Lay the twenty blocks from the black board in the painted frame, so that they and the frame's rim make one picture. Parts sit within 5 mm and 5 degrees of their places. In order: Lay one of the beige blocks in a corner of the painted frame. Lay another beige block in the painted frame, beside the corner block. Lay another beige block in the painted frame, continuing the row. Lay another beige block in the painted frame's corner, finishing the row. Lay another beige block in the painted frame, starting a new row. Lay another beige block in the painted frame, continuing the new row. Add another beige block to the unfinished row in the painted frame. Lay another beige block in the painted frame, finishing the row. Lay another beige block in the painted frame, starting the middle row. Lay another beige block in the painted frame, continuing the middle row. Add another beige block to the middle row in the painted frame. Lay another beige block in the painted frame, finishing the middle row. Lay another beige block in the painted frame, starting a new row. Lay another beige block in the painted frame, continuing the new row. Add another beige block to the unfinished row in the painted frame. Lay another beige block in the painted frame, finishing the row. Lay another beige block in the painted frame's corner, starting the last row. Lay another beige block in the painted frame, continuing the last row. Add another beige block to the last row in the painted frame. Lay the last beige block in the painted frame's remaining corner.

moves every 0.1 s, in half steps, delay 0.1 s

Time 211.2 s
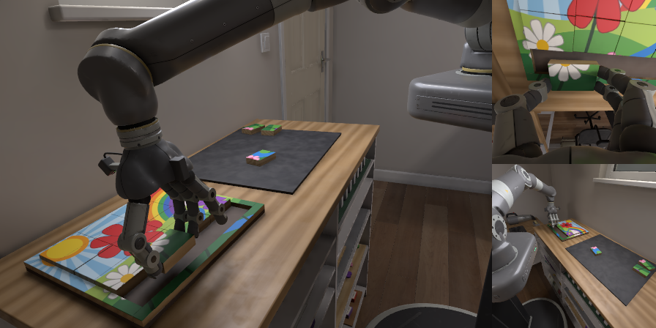C522 R462579367510599501549494587075t500448676i530546678m500547678r470595677e548483391

R494508495
hold
R499502502
hold
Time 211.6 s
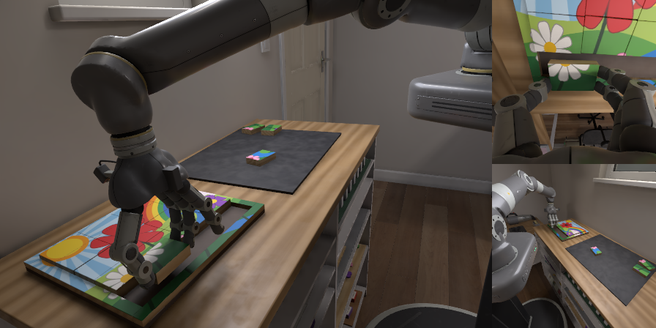C522 R461581365510600499550496586075t500448676i530546678m500547678r470595677e547488392

hold
hold
R497498500502502501500
R497500500502504501500
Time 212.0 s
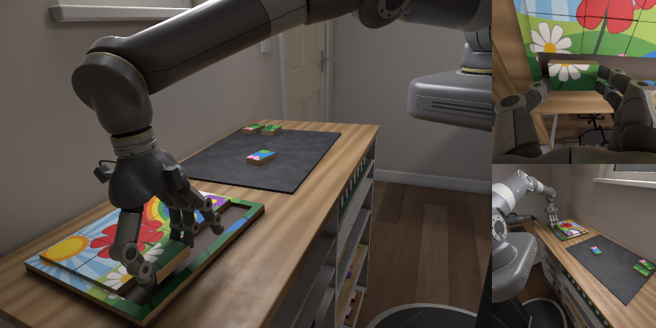C522 R461581366509600499551496586075t500448676i530546678m500547678r470595677e547488392

R497506500
R497510500502502501500
R499516502
R500518500
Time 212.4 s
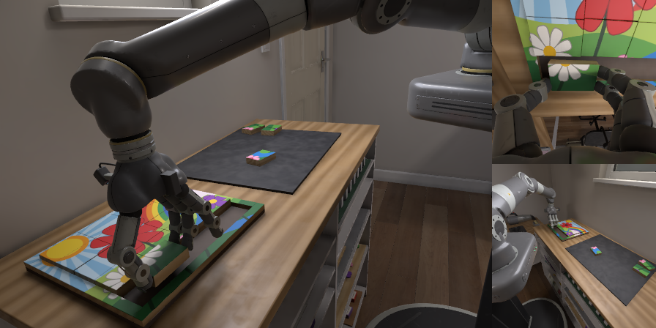C522 R460583366509600500552495585075t500448676i530546678m500547678r470595677e546490392

R495512504
R491504506
R494500505
R498500503
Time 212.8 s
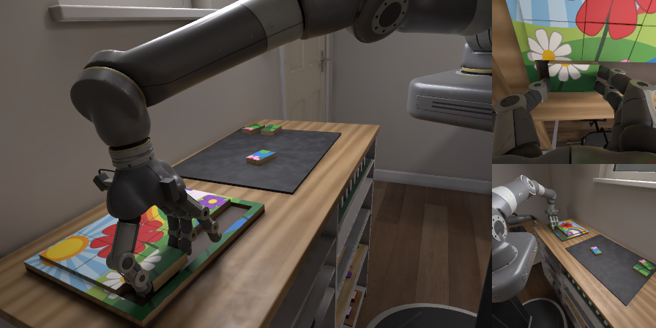C522 R459585366509600500552495585075t500448676i530546678m500547678r470595677e545493393

R499508502
R499518502
R499520502
R499512502
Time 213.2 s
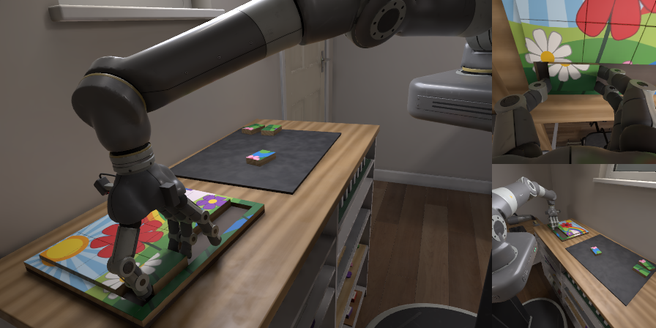C522 R458588366509600500553495585075t500448676i530546678m500547678r470595677e545495393

hold
hold
R499500502497500500500t500520497i500485498m500483497
R499500502496500502500t500507500i500495500m500494500
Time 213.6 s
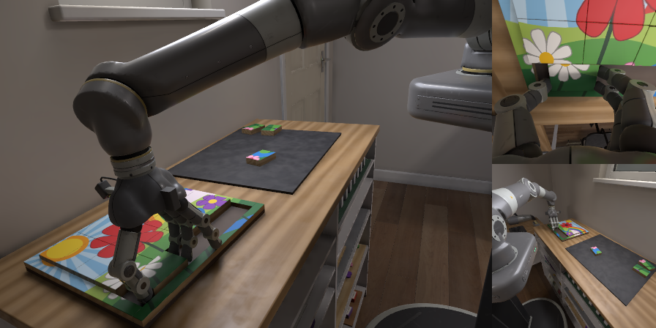C522 R458589366509600500553495585075t500448676i530546678m500547678r470595677e544496393

R500496503496500502500t500499500i500501500m500501500
R499494502496500502500t500498500i500502500m500502500
R499492502494502505500t500497500i500503500m500503500
R500488503490502507500t500496500i500504500m500504500
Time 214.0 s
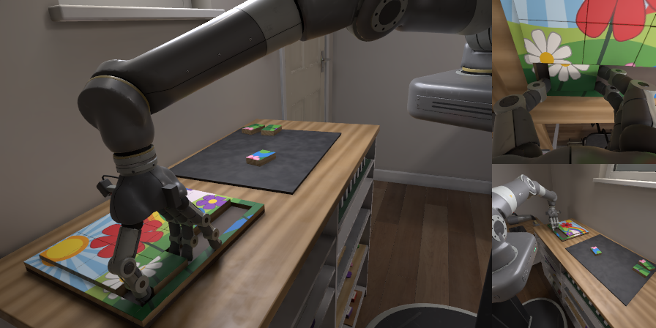C522 R458588367508600497553498585080t500446676i530548678m500549678r470595677e545492393

R503490500491500506500t500496500i500506500m500505500r500515492
R499496494t500499500i500504500r500519489
R492498484r500519489
R487500478t500501500i500501500r500516489
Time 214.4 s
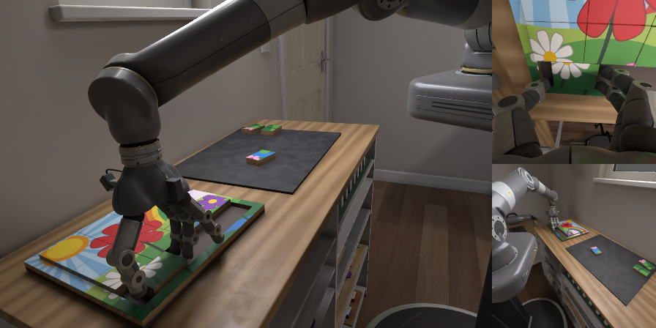C522 R458586366504600492553505585088t500442676i530554678m500554678r470609669e546485393

R485500476r500511491
R485500476r500507494
R490500483
R494500491r500502498
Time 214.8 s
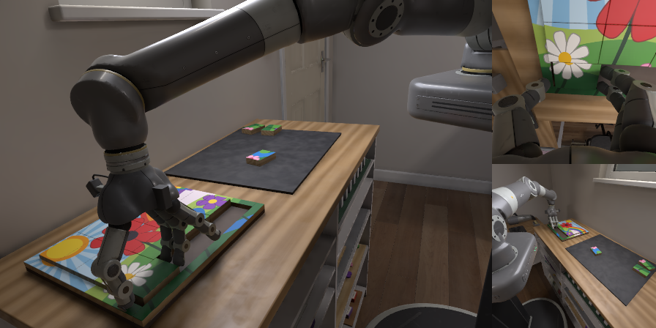C522 R455586360504600492553505585088t500443676i530554678m500554678r470623658e544494394

Rr500501499
hold
R501500498
hold
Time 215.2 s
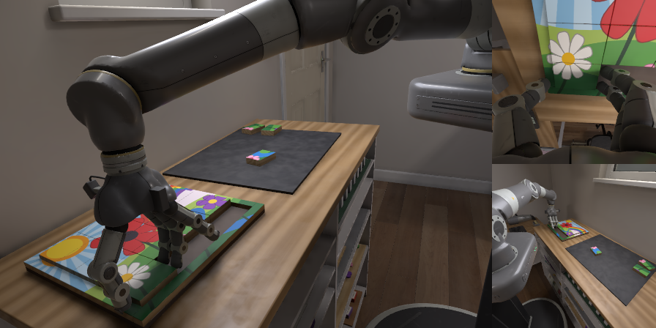C522 R454586360504600492553505585088t500443676i530554678m500554678r470624657e544497395

hold
hold
R500494500t500493500i500507500m500507500
R502486501
R502472504i500506500
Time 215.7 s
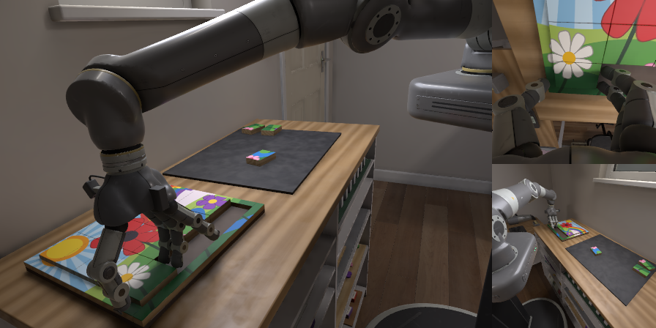C522 R454586360504600492553505585094t500440676i530558678m500558678r470625657e544497395

R503460510500496500500
R505456534500486500500t500499500
R512462564501478498500
R519474599501466498500
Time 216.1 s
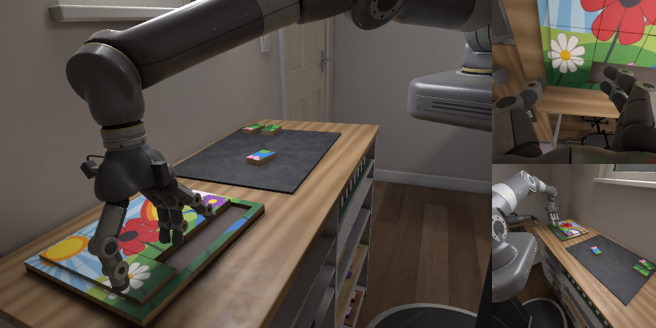C522 R455578365504600492547505588101t500437676i530561678m500561678r470625657e545488394

R524488622501456498500
R527496632501452498500
R527498635504452498500e503446542
R527498635504452498500e501456546
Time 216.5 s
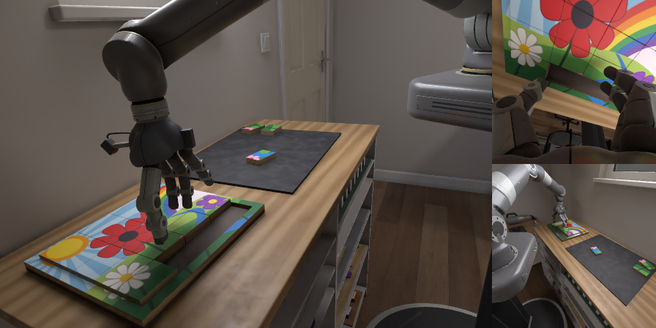C522 R460575392507600495515504599101t500437676i530561678m500561678r470625657e547471402

R526498633502450497500e501460556
R526498636502450497500e499464559
R526498636503452500500
R527498635503452500500
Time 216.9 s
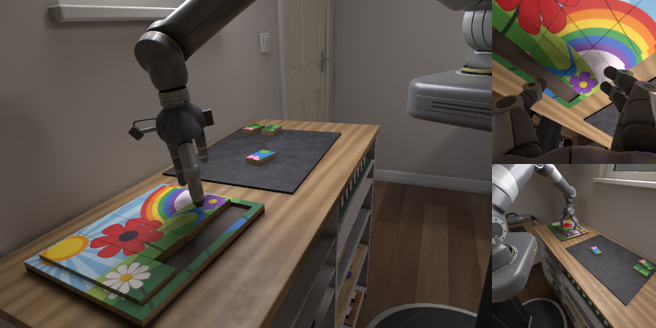C522 R466575422509600499477503597101t500437676i530561678m500561678r470625657e547461414

R527498635504450498500
R527500635503450500500
R526500633503452500500
R527498635503452500500
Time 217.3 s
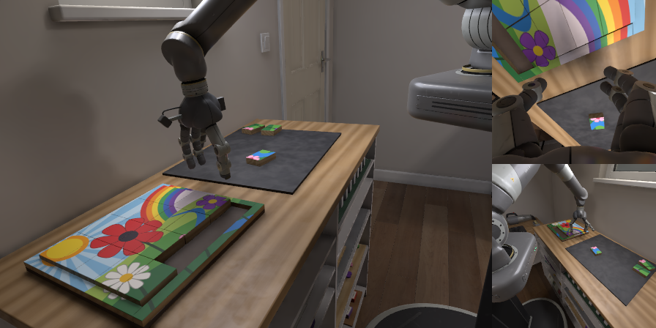C522 R472575452508600504442501581101t500437676i530561678m500561678r470625657e548454429

R527498635503452500500
R527498635503452500500
R528498633503452500500
R527498635502452501500
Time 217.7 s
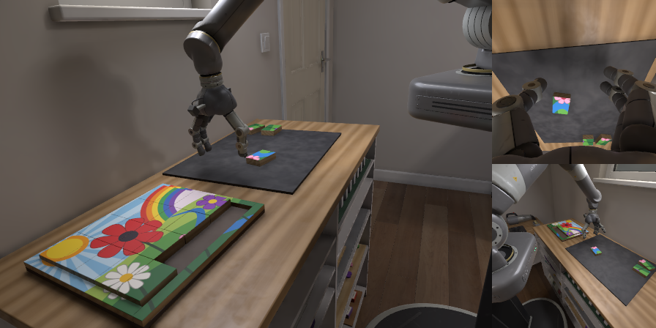C522 R478575482506599509416500554101t500437676i530561678m500561678r470625657e550451445

R527498635502452501500
R529498636502450501500
R527498635502450501500
R527498635502452501500
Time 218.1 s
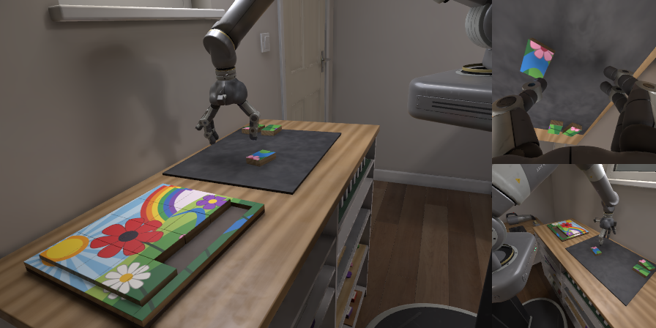C522 R484574513502599511402499518101t500437676i530561678m500561678r470625657e554450463

R527500635502452501500
R527500635500452503500e526526582
R527500635500452503500
R526500636500450503500
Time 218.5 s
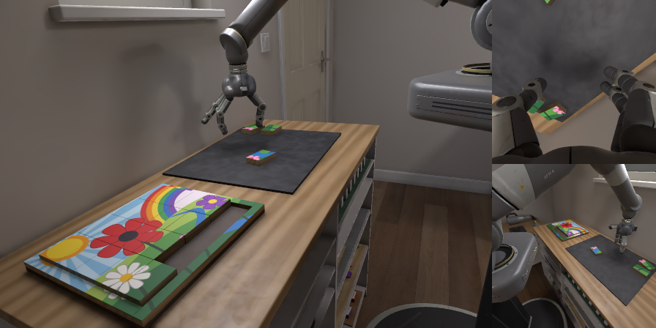C522 R490574543496599511402498481101t500437676i530561678m500561678r470625657e560455482

R527502635500450503500
R527506635500452503500
R525510628502454501500
R521514605502462501500
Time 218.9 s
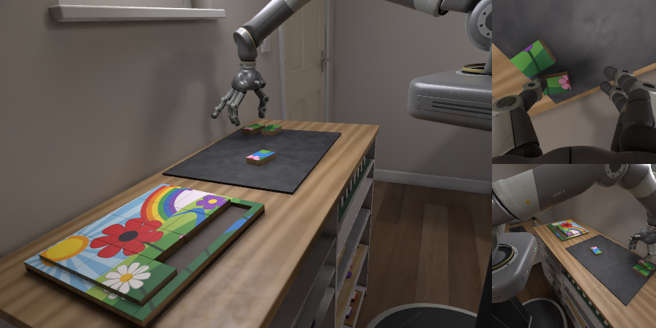C522 R496575573492599508416497446101t500437676i530561678m500561678r470625657e567467501

R516516576500472503500
R508512543503484502500
R502510517502494501500
R498506503
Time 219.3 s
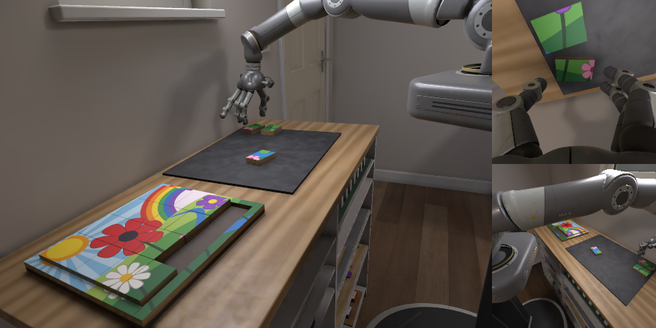C522 R499578587489599507427497431101t500437676i530561678m500561678r470625657e570484511

hold
hold
hold
R497506500t500505500i500496500m500496500
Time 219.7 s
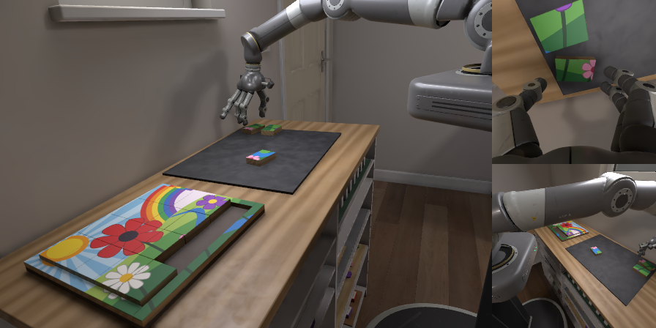C522 R499579587489599506427497432101t500437676i530561678m500561678r470625657e570486512

R494518501t500506500i500495500m500495500
R494534501500498500500t500505500i500495500m500495500
R494542501i500495500m500495500
R497536500i500495500m500495500
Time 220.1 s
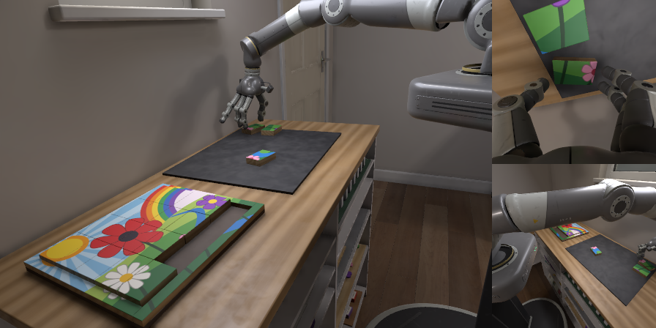C522 R498583587489599506428497431092t500441676i530557678m500557678r470625657e569490512

R497522500t500502500i500495500m500495500
Rt500503500i500495500m500495500
R500502500t500504500i500495500m500495500
Rt500505500i500495500m500495500
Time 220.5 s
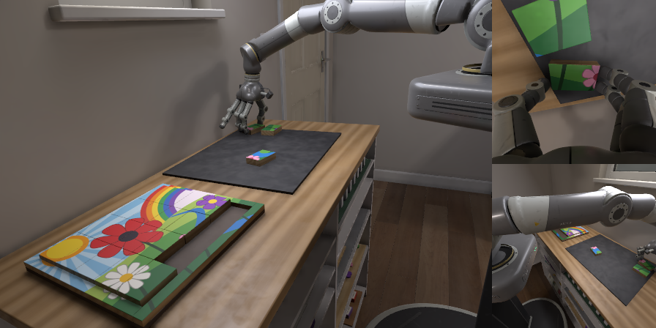C522 R497588588489599506428497431084t500443676i530551678m500550678r470625657e569495512

Rt500505500i500495500m500495500
Rt500499500i500495500m500499500
Rt500505500i500497500m500496500r500499501
Rt500515499i500490499m500489499r500494505
R500494500t500525496i500483497m500482497r500493506
R501484498t500526496i500481497m500481497r500492506
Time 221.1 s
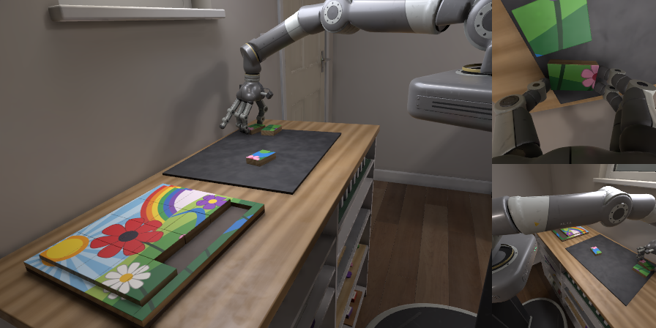C522 R497589588489599506428497431077t500446676i530547678m500547678r470623658e569495512

R501464498t500527496i500479497m500479497r500492506
R499448494500502500500r500492506
R497446473500510500500r500492505
R494458448500520500500r500492505
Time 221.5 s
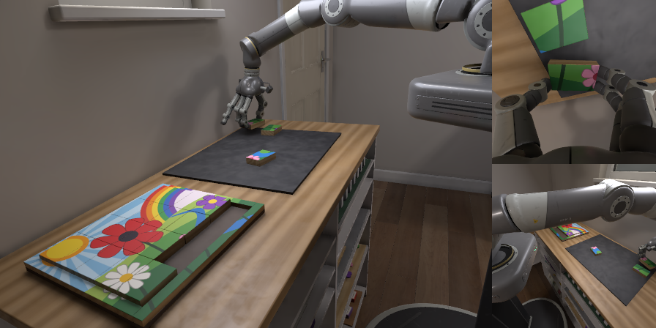C522 R497582587489599507427497431075t500448676i530546678m500547678r470613666e569489511

R488474419500532500500r500492505
R486490398500540500500r500492505
R485498382501546498500r500492504
R484500366498554499500
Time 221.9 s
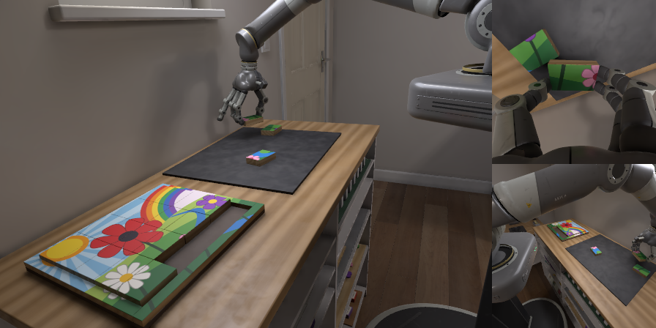C522 R495576571490599509414496450075t500448676i530546678m500547678r470603673e568468502

R483500358498558499500r500496502
R482500360498556499500r500496501
R480500359498556499500
R482500357498558499500
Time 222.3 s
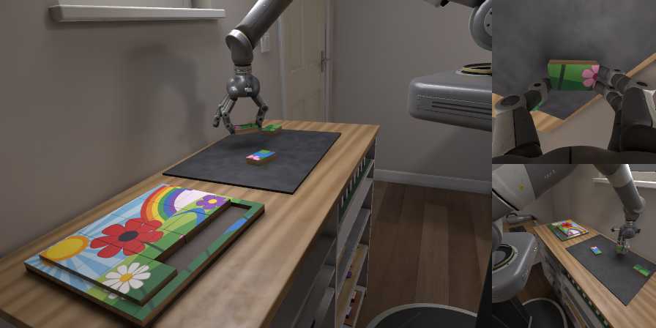C522 R492576544494599512401496484075t500448676i530546678m500547678r470597675e561453483

R482500357500558500500e469478395
R480500359500558500500e471486394
R480500359498556499500
R481500361498556499500
